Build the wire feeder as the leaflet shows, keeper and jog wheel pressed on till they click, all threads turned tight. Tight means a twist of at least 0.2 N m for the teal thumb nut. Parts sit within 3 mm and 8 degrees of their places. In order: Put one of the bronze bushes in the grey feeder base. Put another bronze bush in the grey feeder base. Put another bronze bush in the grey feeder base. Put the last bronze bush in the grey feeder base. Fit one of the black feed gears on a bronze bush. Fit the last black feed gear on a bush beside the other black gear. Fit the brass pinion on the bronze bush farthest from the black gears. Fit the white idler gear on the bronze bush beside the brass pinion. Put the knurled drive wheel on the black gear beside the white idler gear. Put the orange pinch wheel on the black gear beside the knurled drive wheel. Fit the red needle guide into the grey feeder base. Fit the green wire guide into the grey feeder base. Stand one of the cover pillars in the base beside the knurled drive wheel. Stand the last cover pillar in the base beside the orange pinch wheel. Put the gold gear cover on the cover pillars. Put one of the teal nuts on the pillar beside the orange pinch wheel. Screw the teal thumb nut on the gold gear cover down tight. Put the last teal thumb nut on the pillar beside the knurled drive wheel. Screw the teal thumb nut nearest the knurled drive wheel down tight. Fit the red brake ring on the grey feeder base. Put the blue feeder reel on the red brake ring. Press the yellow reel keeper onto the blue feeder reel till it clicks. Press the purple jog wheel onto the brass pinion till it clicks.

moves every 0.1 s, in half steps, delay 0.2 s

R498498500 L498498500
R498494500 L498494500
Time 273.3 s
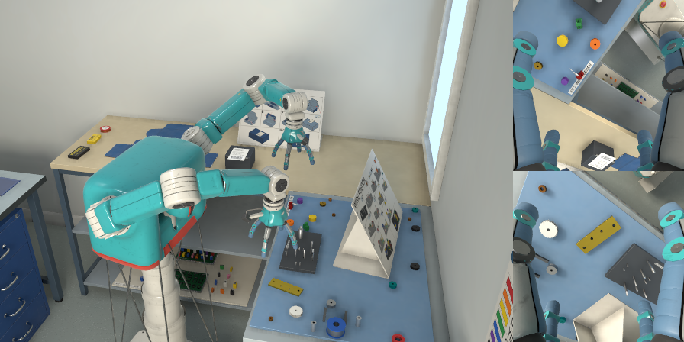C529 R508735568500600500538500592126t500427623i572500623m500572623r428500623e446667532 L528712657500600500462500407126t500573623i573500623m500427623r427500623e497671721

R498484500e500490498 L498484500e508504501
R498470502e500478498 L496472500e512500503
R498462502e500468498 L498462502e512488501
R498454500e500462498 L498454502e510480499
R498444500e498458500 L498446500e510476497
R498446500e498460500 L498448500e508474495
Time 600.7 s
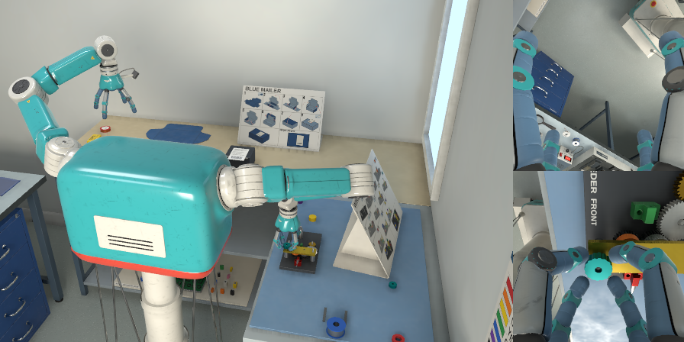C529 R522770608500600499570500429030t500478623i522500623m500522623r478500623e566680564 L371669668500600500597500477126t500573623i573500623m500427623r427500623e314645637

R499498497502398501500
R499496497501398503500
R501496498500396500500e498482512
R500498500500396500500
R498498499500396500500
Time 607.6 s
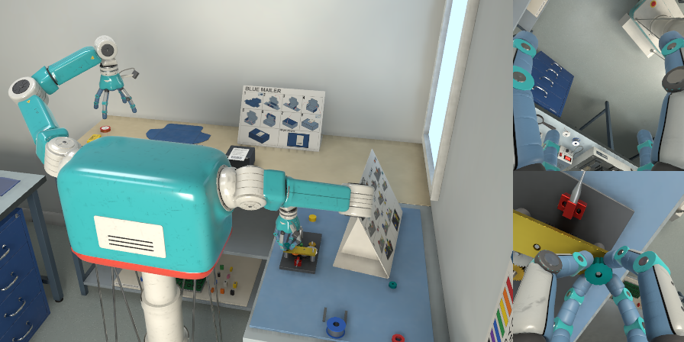C529 R522771608500600500414500552021t500484623i516500623m500518623r482500623e566692556 L371669668500600500597500477126t500573623i573500623m500427623r427500623e314645637

R498494499500498500500t500499500i501500500m500501500r499500500
Rt500498500i502500500m500502500r498500500
R498496499500490500500t500497499i503500499m500503499r497500499
R498498499502454501500t500497499i503500499
R501498498501416503500i503500500m500502500
R501498498500400500500r499500500e502480513
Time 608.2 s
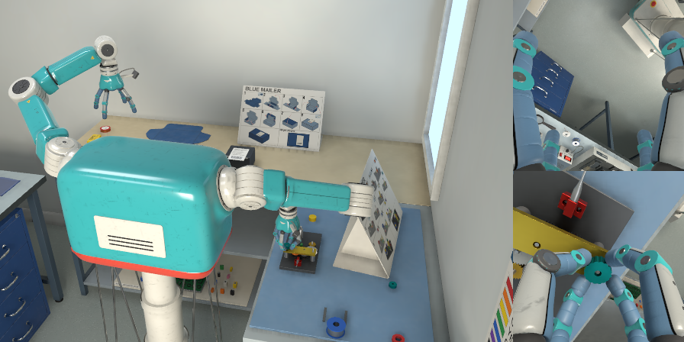C529 R522770608500600500410500544027t500481623i518500622m500521623r479500623e566691556 L371669668500600500597500477126t500573623i573500623m500427623r427500623e314645637

R501498498500398500500t500499500
R501496498500398500500i501500500
R501498498502398501500
R499498497502396501500
R499498497500398500500i501500500e500484513
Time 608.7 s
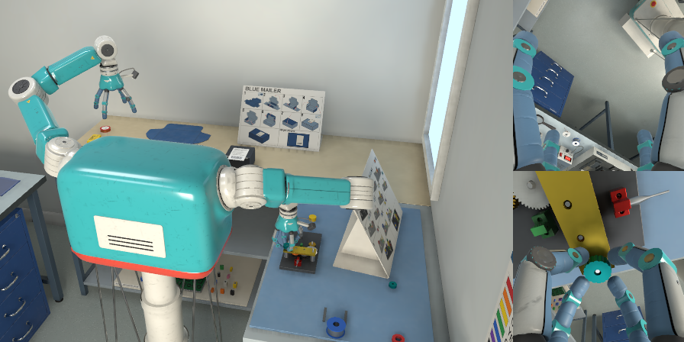C529 R522770608500600500411500454030t500479623i521500622m500522623r478500623e566687559 L371669668500600500597500477126t500573623i573500623m500427623r427500623e314645637

R498496499500396500500t500499500
R500496500500396500500
R501498498501396503500
R501498498501396503500
R499498497502398501500e497484514
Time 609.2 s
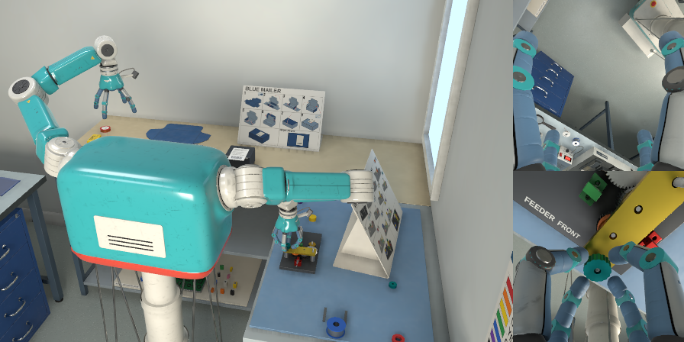C529 R522770608500600500500500400031t500478623i522500622m500522623r478500623e566683561 L371669668500600500597500477126t500573623i573500623m500427623r427500623e314645637

R498498499502398501500
R500496500500396500500
R501498498500396500500
R501498498502396501500
R499498497502398501500
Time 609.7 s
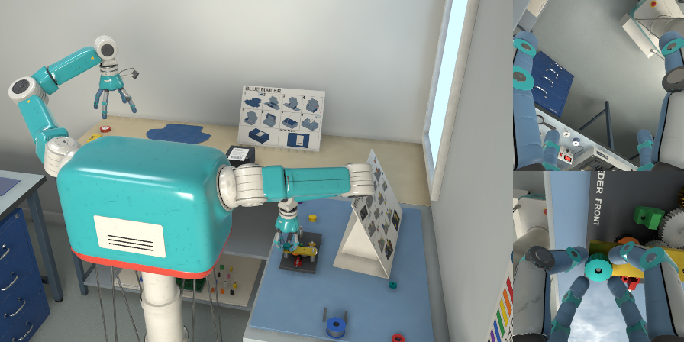C529 R522770608500600500577500436031t500478623i522500622m500522623r478500623e566679564 L371669668500600500597500477126t500573623i573500623m500427623r427500623e314645637

R498496499502398501500
R498498499500396500500e497486514
R500496500500396500500
R500496500499398502500
R501498498499398502500
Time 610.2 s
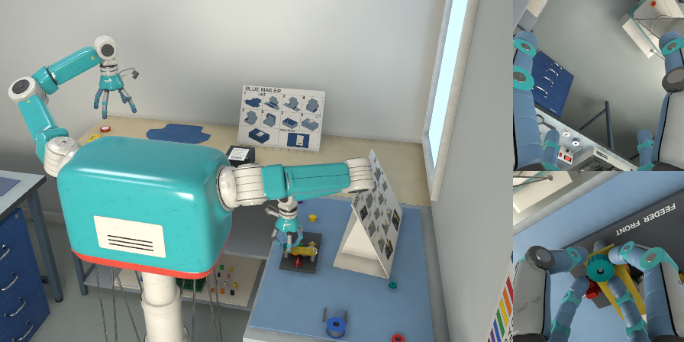C529 R522770608500600500596500529031t500478623i522500622m500522623r478500623e566676567 L371669668500600500597500477126t500573623i573500623m500427623r427500623e314645637

R499498497502396501500e495486513
R499498497502396501500
R501498498500396500500
R501498498499398502500
R498496499501396503500
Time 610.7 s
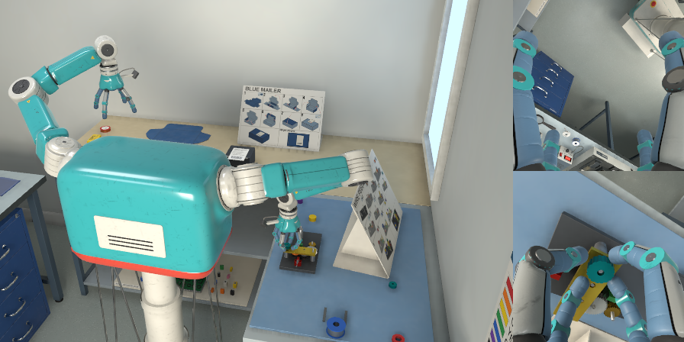C529 R522770608500600500530500595031t500478623i522500622m500522623r478500623e565672570 L371669668500600500597500477126t500573623i573500623m500427623r427500623e314645637

R498496499502396501500e495486513
R499498497502402501500
R501498498500426500500
R501500498500454500500
R500500500500478500500
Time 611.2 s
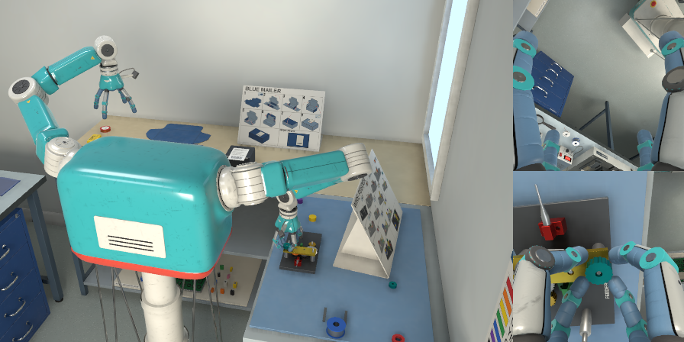C529 R522770608500600500437500578031t500478623i522500622m500522623r478500623e564669572 L371669668500600500597500477126t500573623i573500623m500427623r427500623e314645637

hold
hold
R499496497500500500500
Rt500503500i497500500m500496500r504500500
Rt500509500i491500500m500495500
Rt500505501i496500501m500495500r505500500
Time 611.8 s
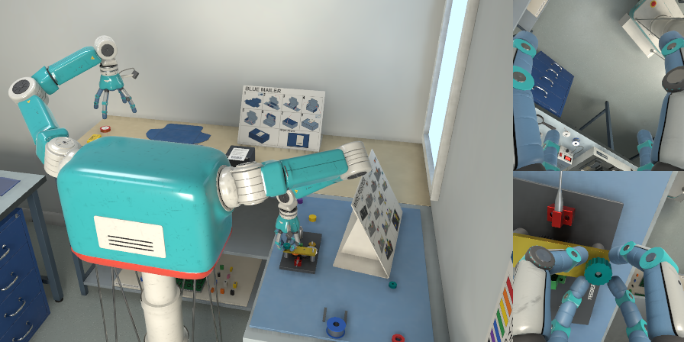C529 R522771608500600500429500571030t500478623i522500623m500522623r478500623e564669573 L371669668500600500597500477126t500573623i573500623m500427623r427500623e314645637

R501498498500502500500t500504500i496500500m500499500r501500500
Rt500501499m500497499r502500499
R501498498500504500500t500505497i492500496m500491496r508500496
R501498498500512500500t500509495i487500493m500484492r514500493
R501498498501548498500t500511495i484500492m500482491r517500492
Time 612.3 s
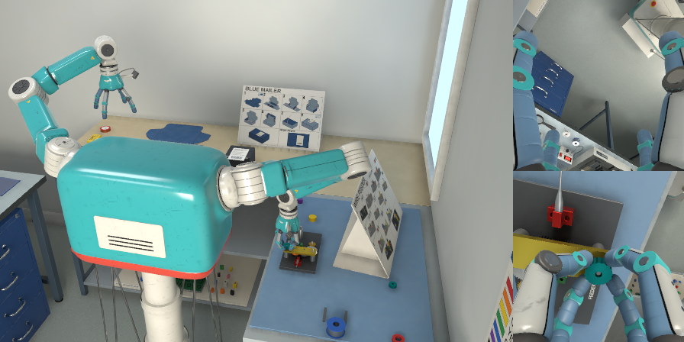C529 R522771608500600500431500572022t500484623i517500623m500519623r481500623e564669573 L371669668500600500597500477126t500573623i573500623m500427623r427500623e314645637

R501498498501586498500t500507497i490500495m500488494r511500495
R501496498500602500500t500507497i488500495m500486494r512500495e501510494
R501496498498606499500t500509496i487500493m500484493r513500494
R501498498498606499500t500510495i485500492m500483492r515500493
R501498498498606499500
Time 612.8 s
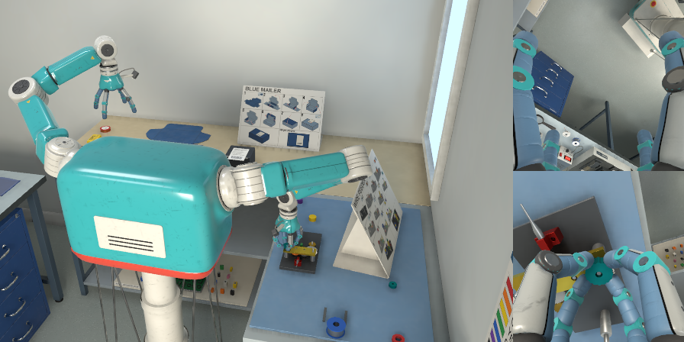C529 R522771608500600500497500600021t500485622i516500623m500518623r482500622e564672571 L371669668500600500597500477126t500573623i573500623m500427623r427500623e314645637

R502496496499606497500
R502496496499606497500
R502498496500606500500e504508488
R503498495500604500500
R503496495498606499500
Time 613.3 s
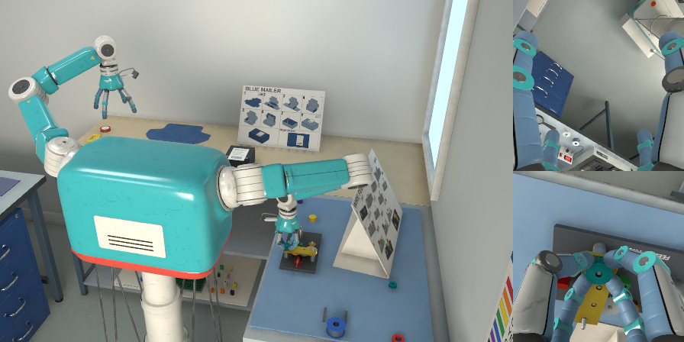C529 R522771609500600500583500556020t500485622i516500622m500518623r482500622e565675568 L371669669500600500597500477126t500573623i573500623m500427623r427500623e314645637

R503496495498606499500
R503498495498606499500
R501496494498606499500
R501496494498604499500e502508492
R501498494498606499500
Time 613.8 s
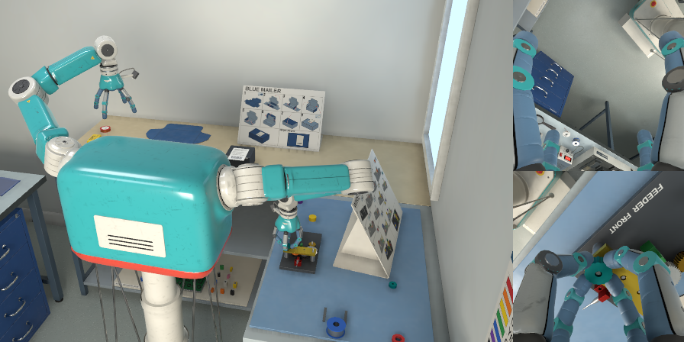C529 R522771609500600500592500461020t500484623i516500622m500518623r482500622e566679564 L371669669500600500597500477126t500573623i573500623m500427623r427500623e314645637

R499496493498604499500
R499496493498606499500
R499496493498606499500
R498496495498606499500e501508494
R497496494498606499500
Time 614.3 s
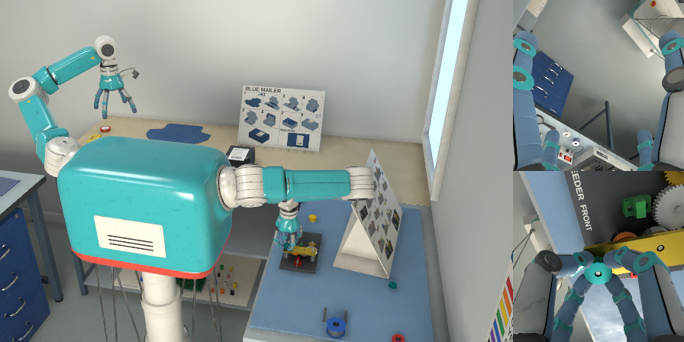C529 R522771609500600500516500401020t500484623i516500622m500517623r482500623e566683562 L371669669500600500597500477126t500573623i573500623m500427623r427500623e314645637

R497496494498604499500
R497496494498606499500
R496496495500606500500
R496496495500604500500e499510493
R497496496500604500500
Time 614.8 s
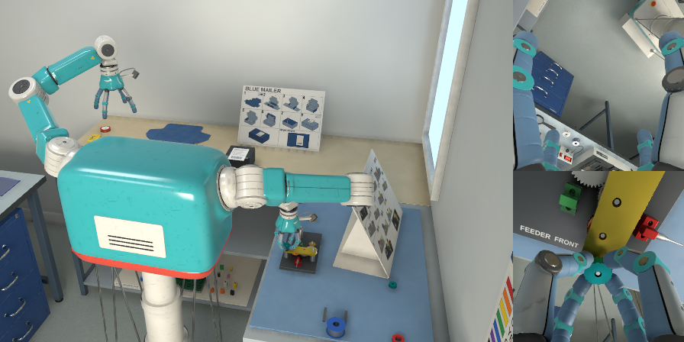C529 R522771608500600500425500434020t500484623i516500622m500518623r482500623e566687559 L371669668500600500597500477126t500573623i573500623m500427623r427500623e314645637

R496496498498606499500
R496496498498604499500
R496496498500604500500t500508497i490499496m501489495r510499496
R498496499500598500500i490499496m501489495r510499496e500510491
R498496499500562500500i490499496m501489495r510499496
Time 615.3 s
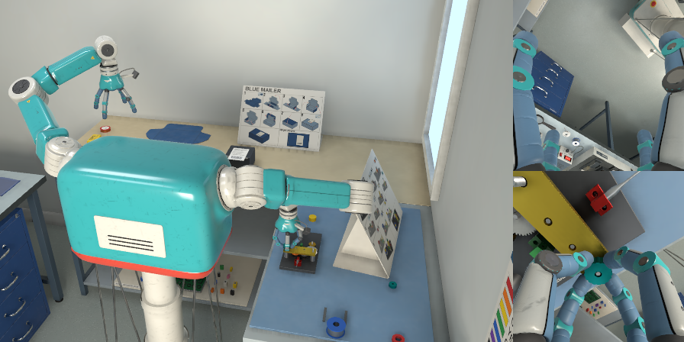C529 R522771608500600500406500535021t500484623i516500622m500518623r482500623e566691556 L371669668500600500597500477126t500573623i573500623m500427623r427500623e314645637

Rt500508496i490499495m501489495r510499495
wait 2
Rt500504498i495500498m501494498r505500498
Rt500500501i500500501m500499500r500500501
Rt500498500i502500500m500501500r499500500
R498496499500492500500t500497500i503500500m500503500r498500500
R498498499500454500500t500497499i504500499m500504499r496500499
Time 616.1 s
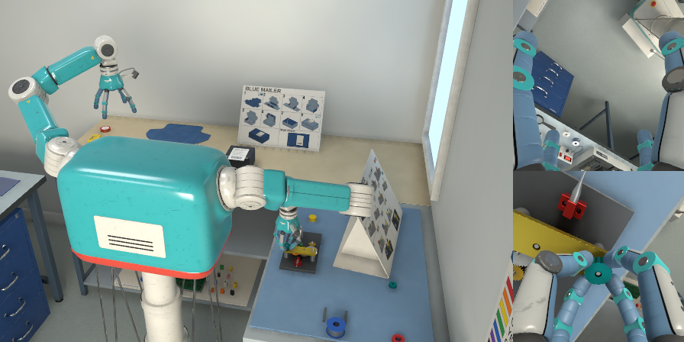C529 R522771608500600500414500551023t500483624i517500623m500519624r480500623e566691556 L371669668500600500597500477126t500573623i573500623m500427623r427500623e314645637

R501498498502416501500t500497500
R501498498502402501500m500501500r498500500
R499498497500398500500t500498500r501500500
R499498497500398500500i501500501r501500501e502480514
R501498498502398501500r501500500
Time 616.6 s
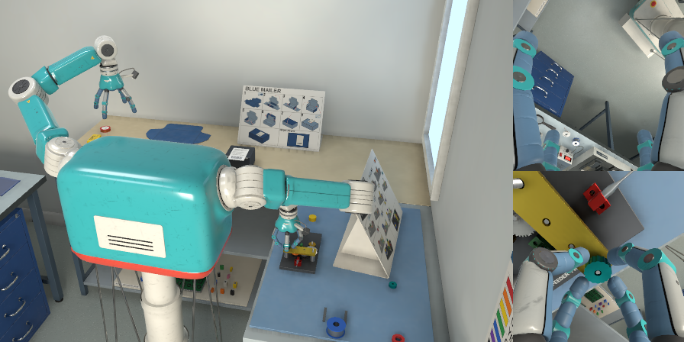C529 R522771608500600500400500491030t500479623i521500623m500522623r477500623e566689558 L371669668500600500597500477126t500573623i573500623m500427623r427500623e314645637

R500496500502396501500i501500500
R501498498500396500500
R501498498500398500500
R501498498500398500500
R498496499499396502500
